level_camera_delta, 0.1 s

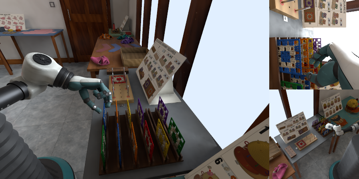R -107 307 341, 51 76 -40, 68 -7 73, 20, tips 15 29 125, 24 64 125, 6 64 125, -10 40 66, -22 39 59. Base. Camera 445, 2 56 83, 100 -3 0

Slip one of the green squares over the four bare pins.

R510502439515533504499t500500500i500500500r500500499l500500499 B500500500
